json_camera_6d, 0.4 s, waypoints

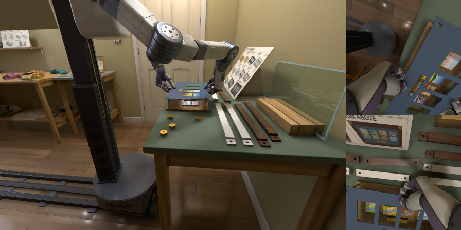R 183 -143 846, -59 27 76, 48 87 7, 0, tips 15 43 124, 24 56 125, 6 54 126, -10 43 56, -22 42 51. L 3 -151 880, 70 62 -35, 36 -73 -58, 0, tips 15 -43 124, 23 -55 125, 7 -55 126, -10 -43 56, -22 -42 51. Base. Camera 1078, -3 -92 -40
{"right": {"position": [0.183, -0.143, 0.846], "rotation": [0.643, -0.404, 0.650, 0.482, 0.874, 0.066], "gripper": 0.000, "thumb": [0.015, 0.043, 0.124], "index": [0.024, 0.056, 0.125], "middle": [0.006, 0.054, 0.126], "ring": [-0.010, 0.043, 0.056], "little": [-0.022, 0.042, 0.051]}, "left": {"position": [0.003, -0.151, 0.880], "rotation": [0.611, -0.280, 0.740, 0.364, -0.731, -0.577], "gripper": 0.000, "thumb": [0.015, -0.043, 0.124], "index": [0.023, -0.055, 0.125], "middle": [0.007, -0.055, 0.126], "ring": [-0.010, -0.043, 0.056], "little": [-0.022, -0.042, 0.051]}, "base": [0.000, 0.000, 0.000]}

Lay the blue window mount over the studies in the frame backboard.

{"right": {"position": [0.184, -0.135, 0.850], "rotation": [0.644, -0.406, 0.649, 0.487, 0.871, 0.062], "gripper": 0.000, "thumb": [0.018, 0.079, 0.103], "index": [0.019, 0.034, 0.114], "middle": [0.004, 0.028, 0.107], "ring": [-0.011, 0.042, 0.056], "little": [-0.022, 0.042, 0.051]}, "left": {"position": [0.004, -0.143, 0.884], "rotation": [0.610, -0.280, 0.741, 0.367, -0.729, -0.578], "gripper": 0.000, "thumb": [0.022, -0.081, 0.101], "index": [0.019, -0.034, 0.115], "middle": [0.004, -0.029, 0.107], "ring": [-0.010, -0.042, 0.056], "little": [-0.022, -0.042, 0.051]}, "base": [0.000, 0.000, 0.000]}
